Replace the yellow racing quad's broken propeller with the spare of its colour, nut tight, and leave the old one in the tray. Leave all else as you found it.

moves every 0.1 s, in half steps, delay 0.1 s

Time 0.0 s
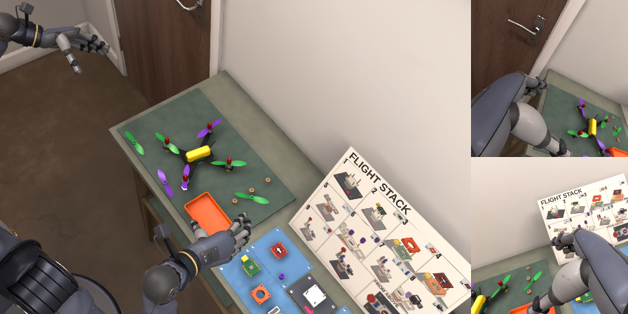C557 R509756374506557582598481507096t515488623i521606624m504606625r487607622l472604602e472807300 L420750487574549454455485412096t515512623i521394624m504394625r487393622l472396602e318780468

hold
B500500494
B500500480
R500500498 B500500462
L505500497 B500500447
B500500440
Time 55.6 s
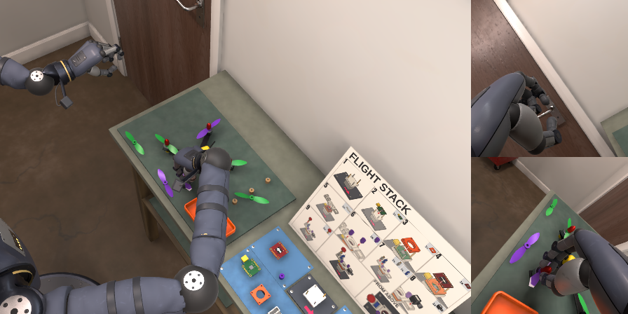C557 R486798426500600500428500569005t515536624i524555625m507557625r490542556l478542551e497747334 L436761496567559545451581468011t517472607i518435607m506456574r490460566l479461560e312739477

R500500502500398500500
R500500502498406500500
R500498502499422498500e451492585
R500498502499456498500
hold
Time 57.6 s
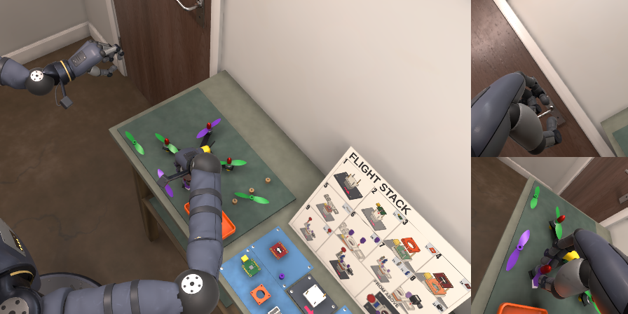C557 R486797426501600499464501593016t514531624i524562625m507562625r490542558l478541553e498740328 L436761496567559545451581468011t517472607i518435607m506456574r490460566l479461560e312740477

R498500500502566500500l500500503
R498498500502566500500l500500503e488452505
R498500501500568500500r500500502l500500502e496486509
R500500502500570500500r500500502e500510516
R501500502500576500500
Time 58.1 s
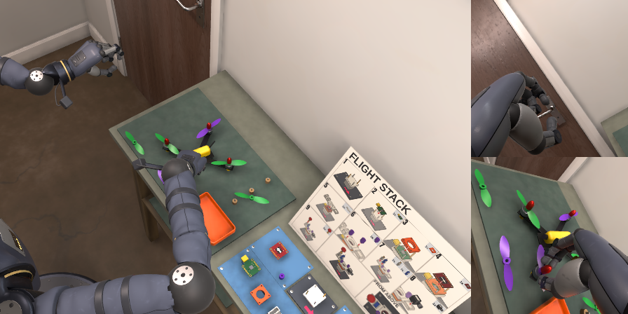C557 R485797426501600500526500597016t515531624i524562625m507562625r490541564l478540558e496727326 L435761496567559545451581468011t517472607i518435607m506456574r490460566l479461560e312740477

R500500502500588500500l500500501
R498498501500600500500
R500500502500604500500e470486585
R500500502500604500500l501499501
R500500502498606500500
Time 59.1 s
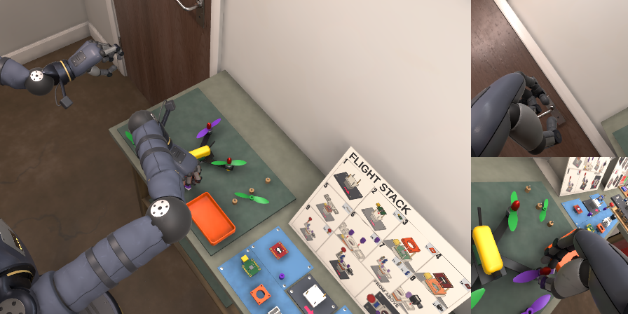C557 R485797427500600500587500451016t515531624i524562625m507562625r490541566l479539559e483730362 L435761496567559545451581468011t517472607i518435607m506456574r490460566l479461560e312740477

R500500500500590500500e458504549
R500498500500570500500e469504533
R500500498500536500500
R500500498
hold
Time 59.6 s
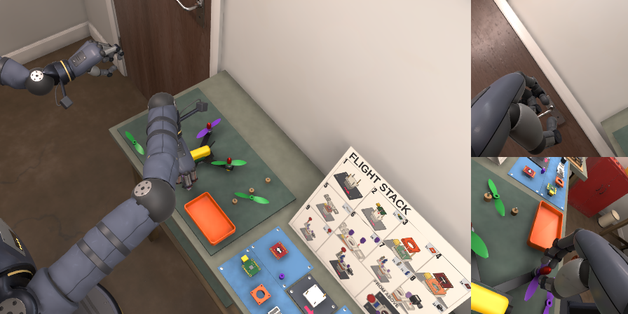C557 R485797427500600500543500410016t515531624i524562625m507562625r490541566l479539559e474732373 L436762496567559545451581468011t517472607i518435607m506456574r490460566l479461560e312740477

hold
R500500502t500505500i500496500m500495500
hold
Rt500505500i500496500m500495500
Rt501500500i499495500m500495500
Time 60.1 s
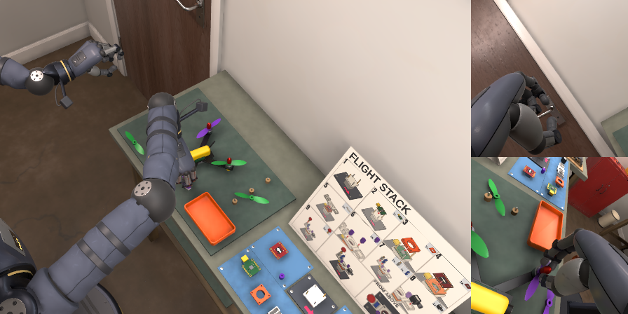C557 R485798427500600500544500410010t514534625i524559625m507558625r490541566l479539559e474732373 L436761496567559545451581468011t517472607i518435607m506456574r490460566l479461560e312740477

Rm500499500
Ri500495500
Rt500507498i500499499m499497498
R500500500500494502500t501511497i499498499m499495498r500500497l500500498
R500500500500468500500i499499499
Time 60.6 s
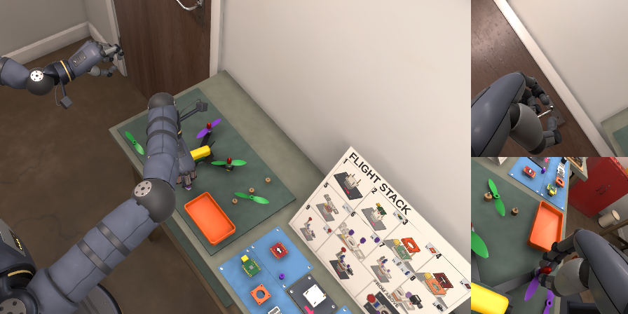C557 R485798427500600500544500410007t515534624i524556625m506557625r490541566l479539559e474732373 L436761496567559545451581468011t517472607i518435607m506456574r490460566l479461560e312740477

R500500500500438500500i499497499l501500497
R500500498500414500500r500500497l501501497e522460462
R500498498500402500500t500509497i499496498m500495498
R500498498500398500500t499510497i499495498r500500497l500500498
R500500498500398500500t498511497r500500497l500500498
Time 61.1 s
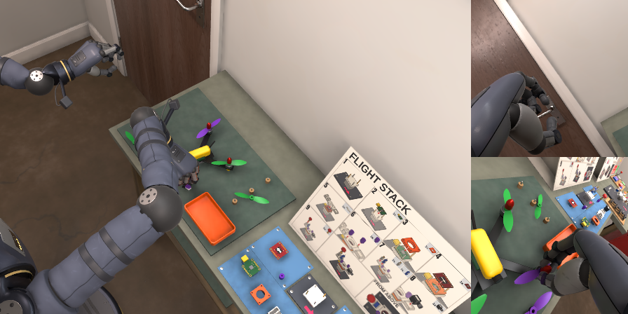C557 R485798427500600499591500459005t516536624i524557625m506555625r490541561l479540555e478725365 L435761496568559545451581468011t517472607i518435607m506456574r490460566l479461560e312740477

R499498498502398500500l500500498e538474425
R498498500502396500500r499501497l500501498
R500500500500396500500
R500500498500398500500e537504414
R500500498500398500500t498510496r500501499l500501499
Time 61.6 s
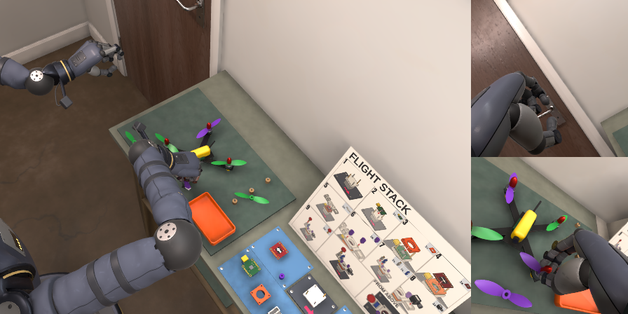C557 R485798427500600499586500552004t516537624i524557625m506556625r490541557l479541552e489721345 L436761496567559545451581468011t517472607i518435607m506456574r490460566l479461560e312740477

R500500498500400500500
R502500499501412502500e516506446
R502500499501426502500t498509497m500494497r500501499l500501499
R502498500502432500500
R501498502502436500500
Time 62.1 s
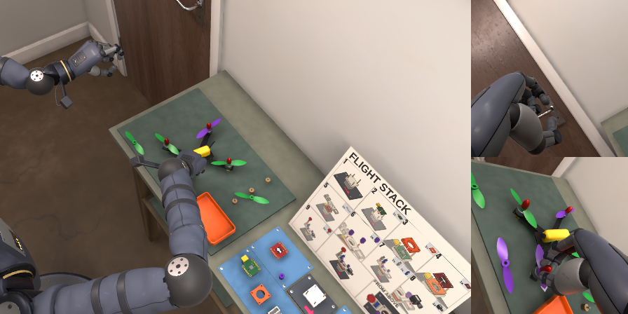C557 R485798426501600500521500598004t515537624i524557625m506556625r490542556l478542551e494723328 L436761496567559545451581468011t517472607i518435607m506456574r490460566l479461560e312740477

R502500500500436500500e518562486
R502500500500436502500
R502500499500432502500
R502500499500424500500
R502500500500416500500
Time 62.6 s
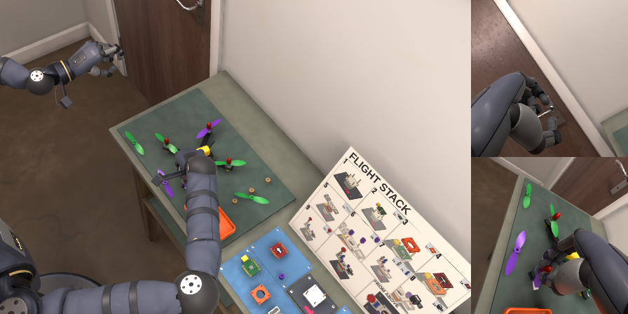C557 R485797426500600500468500595004t515537624i524556625m506556625r490543556l478542551e498737326 L436761496567559545451581468011t517472607i518435607m506456574r490460566l479461560e312740477

R502502500500406500500e487536565
R502502500500400500500
R502500500500396498500
R500500502500398498500t498510497m500495498
R500500502498408500500e448500598
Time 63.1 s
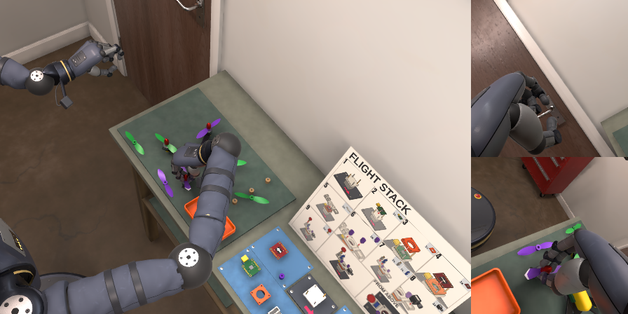C557 R486797426500600501404499527004t515537624i524556625m506556625r490543556l478542551e494747344 L436761496567559545451581468011t517472607i518435607m506456574r490460566l479461560e312740477

R500500500498424500500
R500496500499456498500
R500492500499484498500
R502484499
R502478499
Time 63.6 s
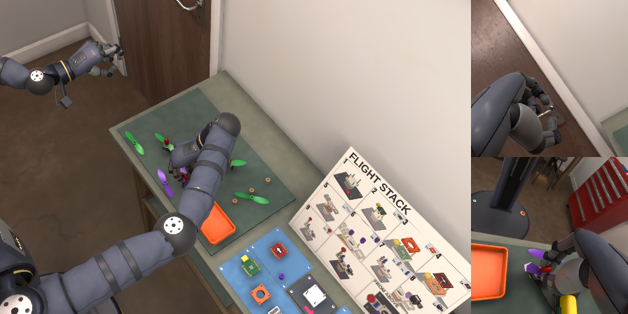C557 R486796427499600500402499483005t513537624i524556625m507557626r490543556l478542551e485747361 L436761496567559545451581468011t517472607i518435607m506456574r490460566l479461560e312740477

R500472500
R500472500
R500482500t502510497m499494497
hold
hold
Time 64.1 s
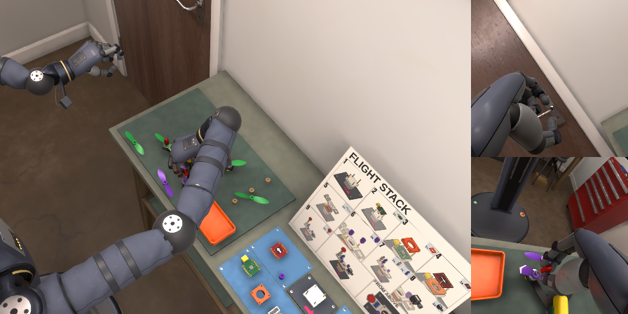C557 R486790426500600500401500483004t512537624i524556625m506556626r490543556l478542551e485744361 L435761496567559545451581468011t517472607i518435607m506456574r490460566l479461560e312740477

R500500500500502500500
R500498500500516500500
R500498500500530500500e519494466
R500498498500536500500
R500496498500536500500
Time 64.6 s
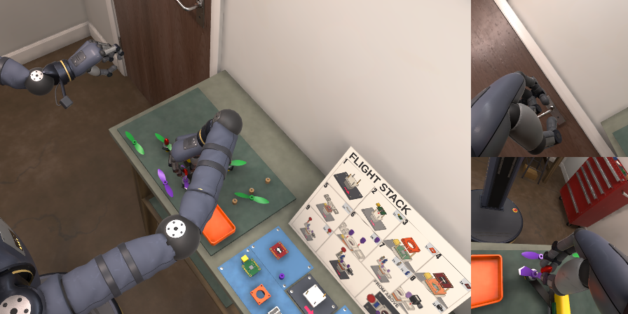C557 R486790427500600500400500497004t512537624i524556625m506556625r490543556l478542551e487744358 L436761496567559545451581468011t517472607i518435607m506456574r490460566l479461560e312739477

R500496500500536500500t503510497
R500496500500542500500t503506498i499497499m500496498
R500496500500568500500e531492427
R500496498500594500500t502507498 L503500497500500502500
R501494496502604500500t501509497i499496498m500496498e530472400 L512502485498500508500
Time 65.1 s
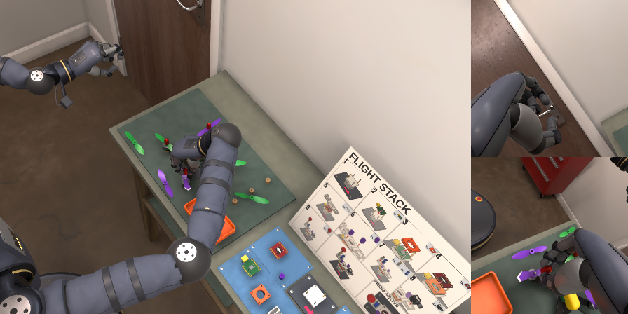C557 R486789427500600499411501545005t514536624i524556625m506556625r490543556l478542551e493743345 L436762496567559545451581467011t517472607i518435607m506456574r490460566l479461560e312740477

R500494498502604500500t501511497i499495498m500495498 L524506471494502515500
R500496500502596500500e505440433 L530512462491502520500
R498498501502584500500 L533514461488502524500
R498496500502576499500t502510497i499494498 L533514459487502526500
R500496500500574500500e481428493 L533512461490500524500
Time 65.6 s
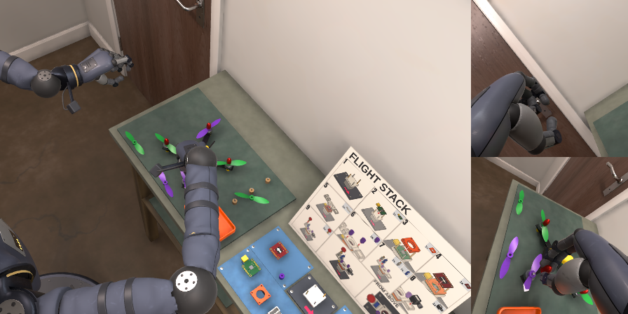C557 R486789427500600500477500597004t514537624i524556625m506556625r490543556l478542551e497731326 L442765487557572539438569463011t517472607i518435607m506456574r490460566l479461560e320733479

R500496500500572500500 L533512461490500522500
R500498498500568500500 L533512461490502522500
R512494485505550497500 L538514456489502526500e572444492
R531486467512530493500 L547518446486502531500e589436484
R553480446518520488500 L553520439485502535500e595438477
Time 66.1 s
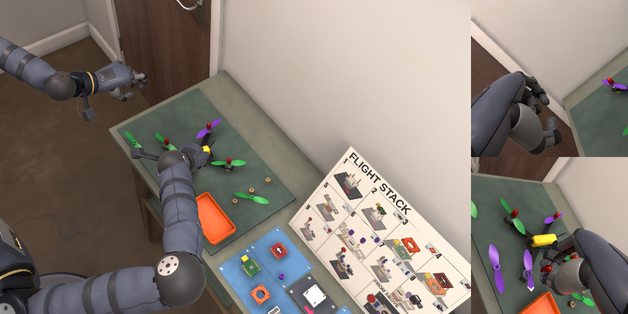C557 R487787425502600502532497595004t514537624i524556625m506556625r490543556l478542551e491715326 L451769476539587530424549458011t517472607i518435607m506456574r490460566l479461560e337721479

R567476431521518483500t501506498i498496499m500496499 L554520435485504535500e596448471
R571474425521520481500 L551520437486508531500e586462472
R568474427521520481500t502507498m500496498 L548520440487516526500e574478476
R566474428521520481500t502509497i499495498e505564394 L546522444489526518500e561492481
R568476427521522481500t502510497m500495498e498572394 L546522442493532513500
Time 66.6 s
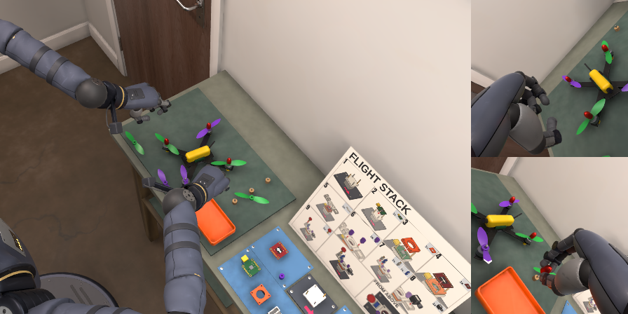C557 R505780407520596519546473585005t514536624i523556625m506556625r490543556l478542551e492719301 L463775458514597517410520462011t517472607i518435607m506456574r490460566l479461560e361709471

R573476424521522481500t501511497i499494498 L547524440493536511500
R573474426523522481500 L547524440493536511500
R570476429523520481500t501509497i499495498m500496498 L546524444491536510500
R568478429521520483500t502510496i499494497m500495497 L546522444491536510500
R568476429521520483500t501507498i499496498m500497498 L546522442493536511500
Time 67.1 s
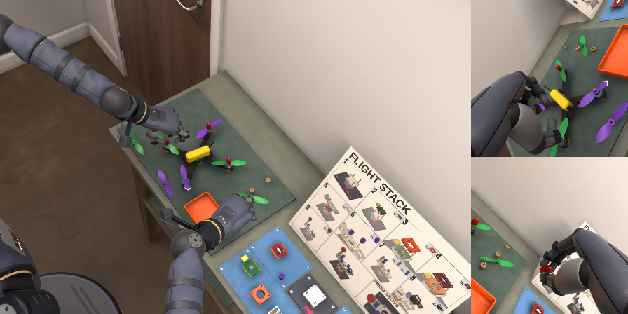C557 R525773387541585533554448567005t514536624i523556625m506556626r490543556l478542551e488735276 L475782442507599507401508492011t517472607i518435607m506456574r490460566l479461560e375712468

R570476427523522481500 L546522442493536511500e558534484
R570476427523522481500 L540520448494532509500e551538486
R570478429523522481500t501509498 L533516459494526507500e540536490
R570476429521520481500t501507498 L518510478497516503500
R569476431521520481500 L506504493
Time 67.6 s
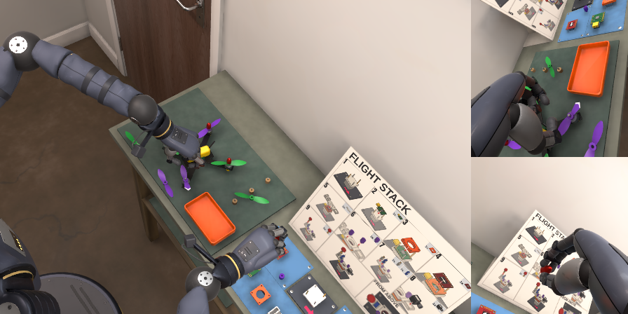C557 R544766367562569539554427543005t514536624i523556625m507556625r490543556l478542551e479745262 L486787428500600500402499520011t517472607i518435607m506456574r490460566l479461560e389721464

R559478439519518482500
R545484452516516486500t502509497m500496498
R528490472510510492500t501507498
hold
R502498499m499497499
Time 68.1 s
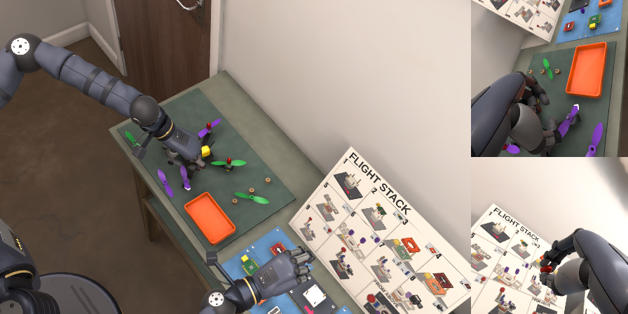C557 R557762355574555538549417525005t514536624i523556625m507556625r490543556l478542551e475748257 L486787428500600500402500521011t517472607i518435607m506456574r490460566l479461560e390722463

hold
R498500500
L500514500500496500500
L500532500500492500500
L498552500500488500500
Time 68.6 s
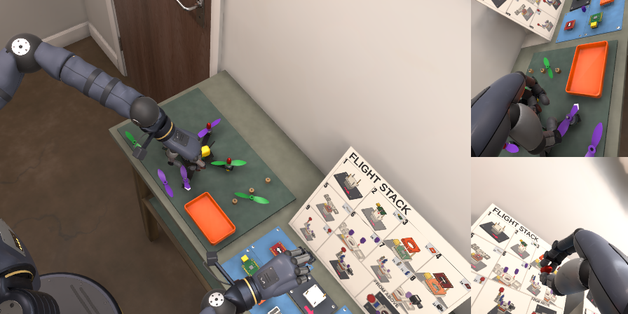C557 R557762354574555538549417525005t514536624i523556625m506556625r490543556l478542551e475748257 L486789428500600500402500519011t517472607i518435607m506456574r490460566l479461560e390722463

L499562498498484500500e515506491
L499556498500488500500
L500540500
L498528500
L498520500
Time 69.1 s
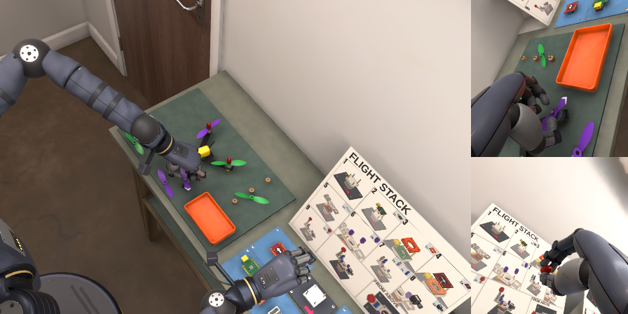C557 R557762354574555538549417525005t514536624i523556625m506556625r490543556l478542551e475748257 L486803428500600500401500511011t517472607i518435607m506456574r490460566l479461560e393725462

L500512500
hold
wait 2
Lt500497499i500502500
L498498500t500495499i500505500
Lt500495500
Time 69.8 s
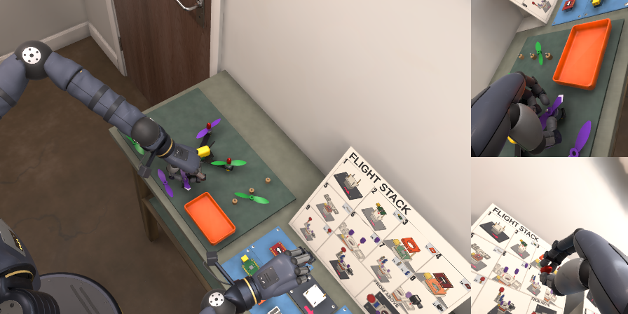C557 R557762355574555538549417525005t514536624i523556625m506556625r490543556l478542551e475748257 L486805427500600500401500511010t517471607i518435608m506456574r490460566l479461560e394727462

L500500500i500505500
Li500505500
Lt500503500i500505500
Lt500502500i500501500
Lt501498498i501502498m500500499r500500499l500500499
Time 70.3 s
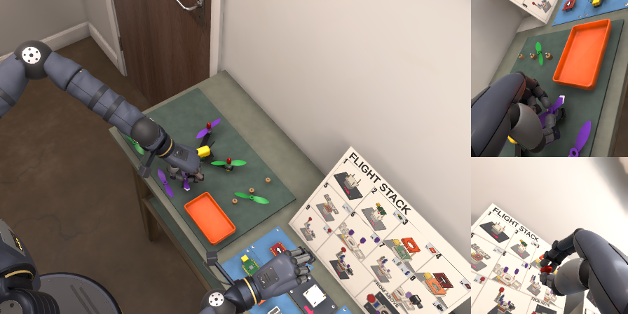C557 R557762355574555538549417525005t514536624i523556625m506556625r490543556l478542551e475748257 L486805427500600500401500511003t517467607i518442608m507456574r490460566l479461560e394726462

Lt501493497i501505496m500500497r500500497l500500497
Lt501491496i501508496l501500497
L498494500m500500497r500500497
L498490500t501492497i502509496m500500497r500500497l501499498
L500484500i502510495m500500497r500500497l500500498
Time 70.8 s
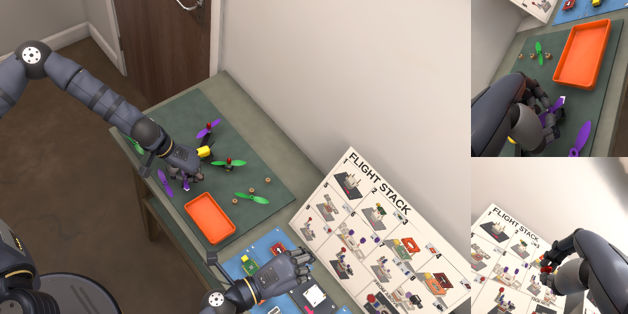C557 R557762355574555538549417525005t514536624i523556625m506556625r490543556l478542551e475748257 L485804427500600500401500511001t518466606i518443608m507456571r490460563l479460557e394726462

L500482500t501491496m500500497r500500497l500500498
L500478500t500491496m500500497r500500497l500500498
L498474500
L498466500m500500497r500499497l500499498e492480498
L500456498e493476496
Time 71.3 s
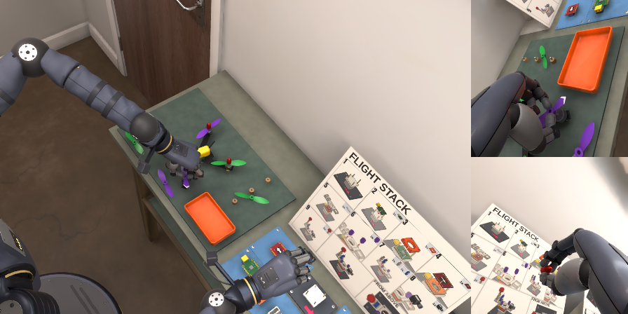C557 R557762355574555538549417525005t514536624i523556625m506556625r490543556l478542551e475748257 L485799427500600500401500511001t518466606i519443608m507456566r491460559l479460554e393724462

L509442488500502500500e498478491
R500500500 L519440474500504500500m500499498r499499499l500499498e510482484
L536464449500510500500e535496470
L551494429500514500500e555512456
L558512420500516502500r500498499e565528449
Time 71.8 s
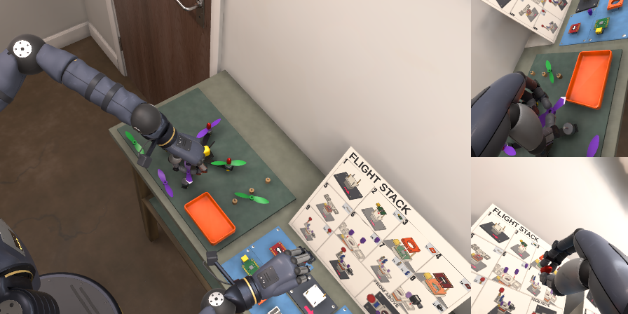C557 R557761355574555538549417525005t514536624i523556625m506556625r490543556l478542551e475748257 L489787422500600500401500514002t518466606i519443608m507455563r490459557l478458551e395720458

L557514422500516500500e561532448
L548512434499514498500e551534455
L535510451499510498500e537536468
L517504473e522530485
L504502491
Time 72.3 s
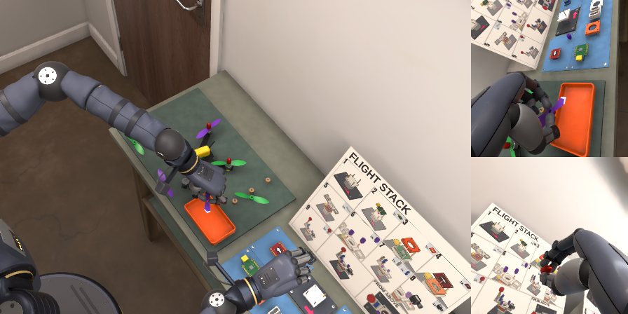C557 R557762354574555538549417525005t514536624i523556625m506556625r490543556l478542551e475748257 L503790403499600500404499527002t518466606i519443608m507455563r490457556l478458551e409728446

L500500500
hold
L500502500
L500516498e503518503
L501534496e507538504
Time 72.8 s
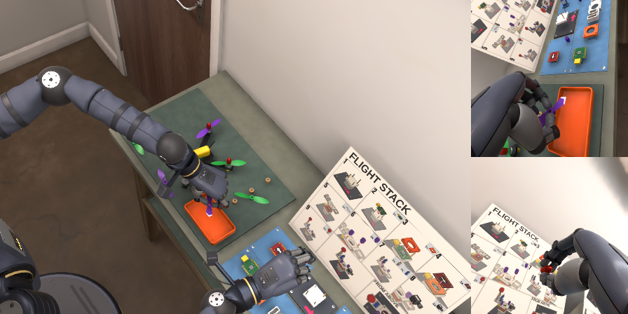C557 R557762355574555538549417525005t514536624i523556625m506556625r490543556l478542551e475748257 L503790402500600500404500528002t518466606i519443608m507455563r490457556l478458550e410730446

L503554495e509558504
L504562493e510568502
L503556495e506564501
L500544498e504552501
L500534500e500544502
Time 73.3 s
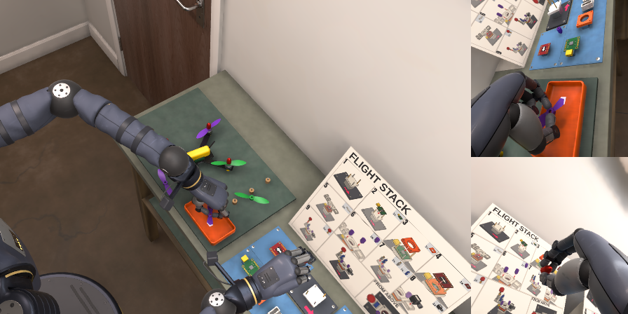C557 R557762355574555538549417525005t514536624i523556625m506556625r490543556l478542551e475748257 L504803400500600500404500528002t518466606i519443608m507455563r490457556l478458550e412744446

L498530500e502542499
L500526500e498536500
L500518500e500528498
L498512500
hold
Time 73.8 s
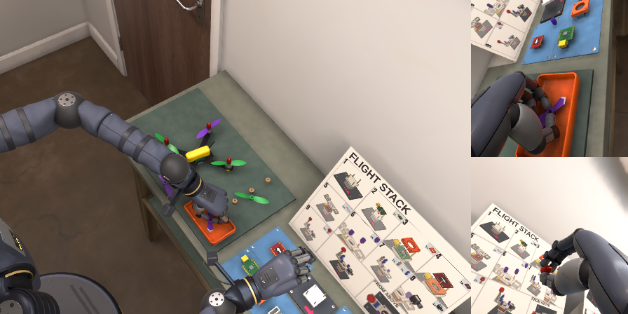C557 R557762355574555538549417525005t514536624i523556625m506556625r490543556l478542551e475748257 L504810400500600500404500528002t518466606i519443608m507455563r490457556l478458550e412755446

hold
Lt500496498i501505497
L500498502t499500500i500501500
Lt500502500i500498500
L500498500t500503501i500497500
Rt500507497i499497499 Lt501504500i500496500
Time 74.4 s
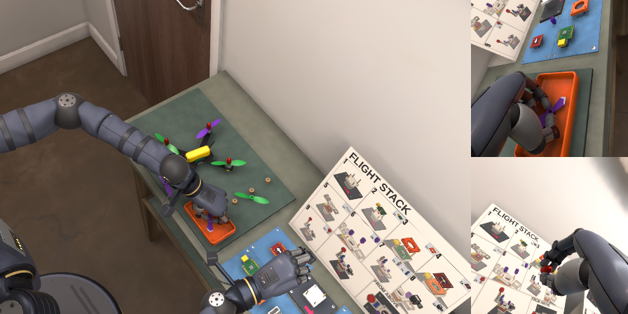C557 R557762355574555538549417525005t514536624i523556625m506556625r490543556l478542551e475748257 L504811400500600500404500528003t517467607i518442609m507455563r490457556l478458550e411755447

L500496500t500505500i499493499m500501503r500501502l500501501
L500478500t500502499m500501506r500503503l501502505
L500454500r500502506l500501504
L498432500t500499500i500499500m500500506r500501504l501502504
L498420501m500500506l500501504
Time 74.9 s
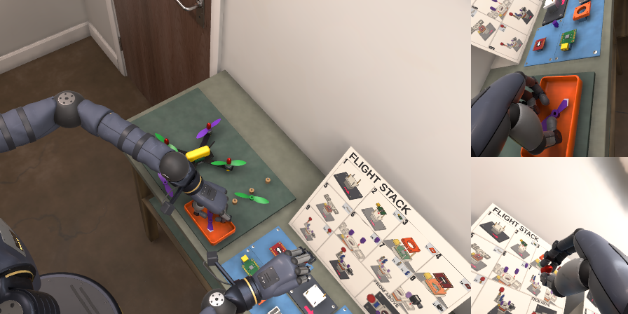C557 R557762355574555538549417525005t513536624i523557625m506556625r490543556l478542551e475748257 L504806400500600500404500528011t518472606i518435607m507456568r490459559l479460554e411753447

L493416504r500500502l501501504
L485422511502498500500r500500502e489450512
Re500498500 L477446519500484500500r500500502
L471474524500470500500r500500502l500500501
L464492528500464500500r500500502
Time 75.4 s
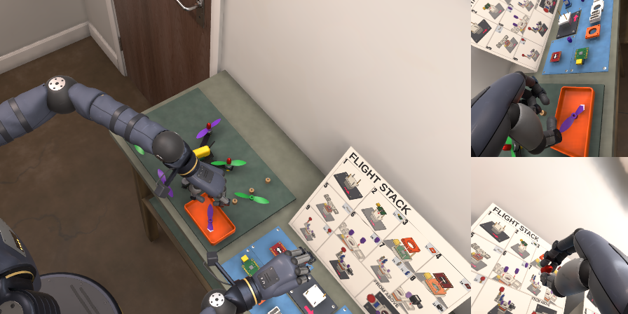C557 R557762354574555538549417525005t513536624i523557625m506556625r490543556l478542551e475749257 L501787402500600500403500523010t518471606i518435608m507456574r490459563l479461559e409741450

L459502533500464502500r500500502
L456502536500464502500
L454504536500464500500
L454506534500464500500
Rt501507499i500496499m500496498 L456504534500462500500
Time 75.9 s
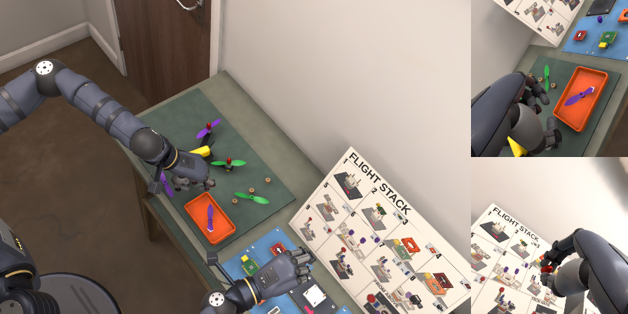C557 R557762355574555538549417525005t513536624i523557625m506556625r490543556l478542551e475748257 L491786411500600500401500490010t518471607i518435608m507456574r490459566l479461559e401736458

L456504536500462502500
L454506536500464502500
L454506534501464502500e480488513
L456506534502464500500e481484512
L456504534500464500500
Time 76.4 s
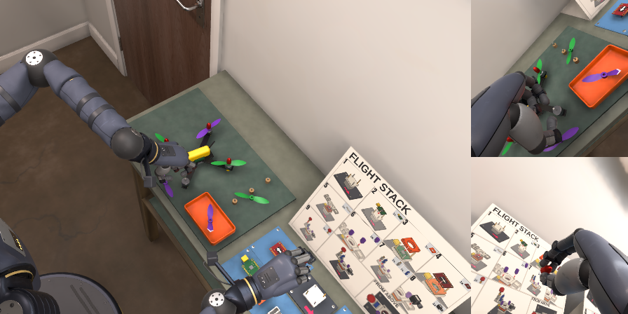C557 R557762355574555538549417525005t513536624i524556625m506556625r490543556l478542551e475748257 L479788421500600500410500456010t518471607i518435608m507456574r490459566l479461559e395734464

L456504534500464502500
L461504529500470502500
L471504524500476500500
L484502513
L495500503501496502500
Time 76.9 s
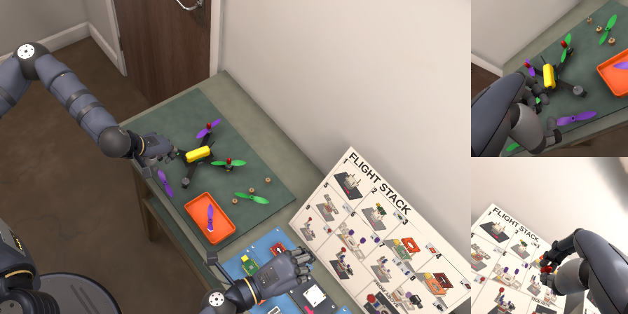C557 R557762355574555538549417525005t513536624i524556625m506556625r490543556l478542551e475748257 L468789429501600499427500432010t518471607i518435608m507456574r490459566l479461559e390733467

hold
L500500500
L500504500500500500500
L500518500500494500500
L502534499500488500500
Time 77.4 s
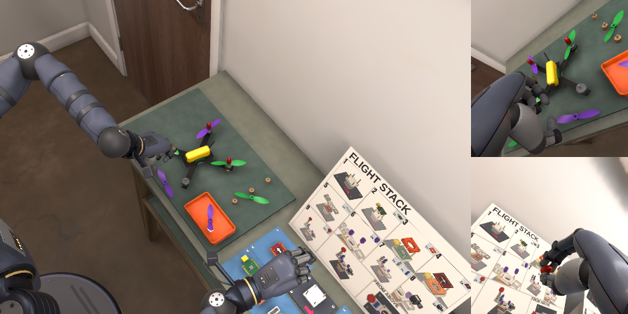C557 R557762354574555538549417525005t513536624i524556625m506556625r490543556l478542551e475748257 L468789430500600500428500431010t518471607i518435608m507456574r490459566l479461559e390733467

L506550500500484500500
L506562500500480500500e524530488
L506566500500478500500e527532484
Rt502507498 L504562499500480498500e525532484
L502548499
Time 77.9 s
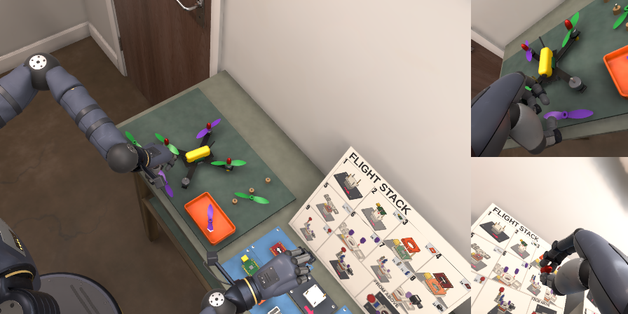C557 R557762355574555538549417525005t513536624i524556625m506556625r490543556l478542551e475748257 L469803429499600500440500420010t518471607i518435608m507456574r490459566l479461559e396740464

L500536500
L500524500500500500500
L498518500
L500510500
hold
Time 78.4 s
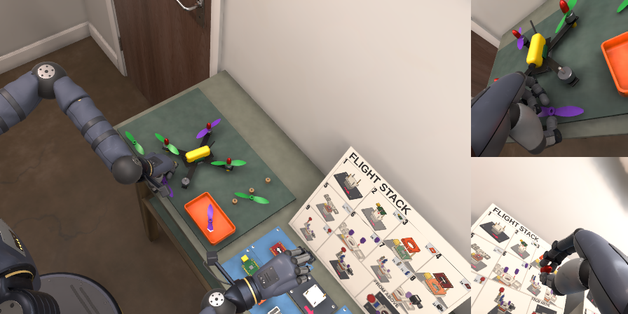C557 R557762355574555538549417525005t514536624i524556625m506556625r490543556l478542551e475749257 L469812429500600500444500417010t518471607i518435608m507456574r490459566l479461559e398746463

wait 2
Lt500495500i500505500
L502500499
hold
Li501505500
Lt500499500
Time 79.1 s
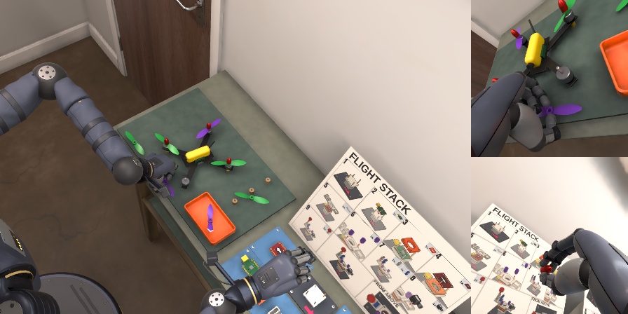C557 R557762355574555538549417525005t514536624i524556625m506556625r490543556l478542551e475749257 L470813429500600500444500417004t518467607i518439608m507456574r490459566l479461559e398746462

Lt500499500i501505500
Lt500500498i500502498
Lt501496497i501504497m500500497r500500497l500499498
Lt501492495i501507495l501500497
L500498500i501506497m500500497l501499497
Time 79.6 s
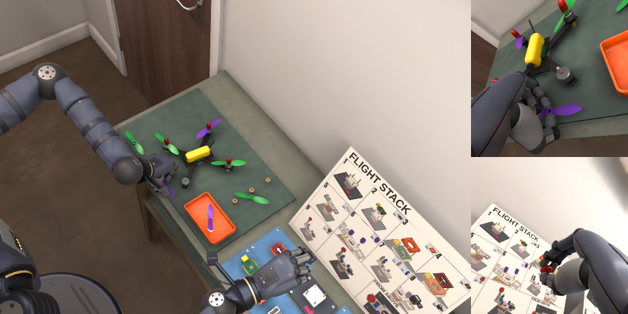C557 R557762355574555538549417525005t514536624i524556625m506556625r490543556l478542551e475749257 L470813429500600500444500417002t518467606i519442607m507456573r490459565l479461559e398746462

L500494500t501491497i501508497m500500497r500500497l501499497
L500490500m500500497
L500484500m500500497r500500497l500500498
L500482502t501491496i502509496m500500497r500500497l500500498
L500478502
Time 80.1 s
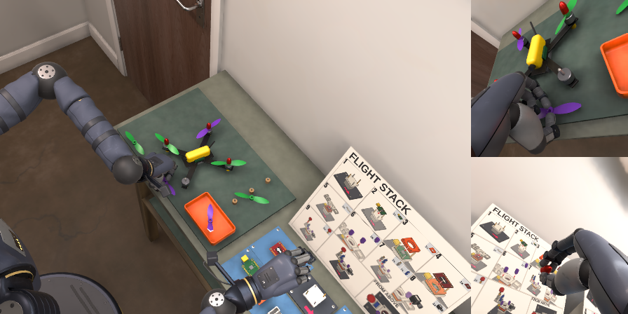C557 R557762355574555538549417525005t514536624i524556625m506556625r490543556l478542551e475749257 L470812429500600500444500417001t518465606i518442608m507456569r490459561l479460555e398745462

L498476500i502509495m500500497r500499497l500499498
L498464500
L500448500e496464499
L502428500m500499498r499499499l500499499
L506418500
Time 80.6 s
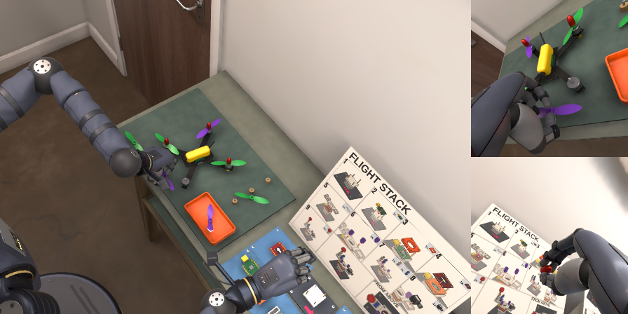C557 R557762355574555538549417525005t514536624i524556625m506556625r490543556l478542551e475749257 L470802429500600500444500417001t518465606i519443608m507456564r490459557l479459552e397740463

L533428500
L560446499
L573474498500502502500
L566498499500502500500
L539506502
